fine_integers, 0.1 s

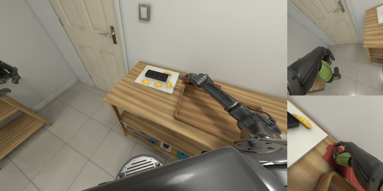R 559 -493 -12, 23 -13 -96, 83 -49 26, 0, tips 33 78 94, 28 114 119, 5 40 64, -10 38 59, -22 37 54. L 401 330 291, 1 1 -100, -100 0 -1, 15, tips 17 -26 107, 18 -68 108, 6 -43 74, -10 -40 66, -22 -39 60. Base. Head -14 50. Camera 95 -19 510, 62 -16 -77, -24 -97 0
55885,-49318,-1156,25230,14461,2032,0,3256,7772,9405,2842,11403,11861,546,4030,6396,-970,3772,5885,-2223,3740,5435,40110,33042,29136,-22128,22175,2,1481,1728,-2570,10654,1754,-6757,10772,630,-4346,7440,-983,-4045,6578,-2157,-3895,5981,0,0,0,-2433,8718

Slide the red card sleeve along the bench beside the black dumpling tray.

55890,-49310,-1370,25289,14540,1935,0,3256,7767,9401,2942,10908,12146,543,4032,6388,-971,3777,5879,-2213,3742,5426,40102,33051,29136,-22131,22178,4,1457,1737,-2541,10676,1753,-6769,10778,631,-4347,7450,-996,-4049,6562,-2125,-3909,5955,-15,-14,2,-2410,8716
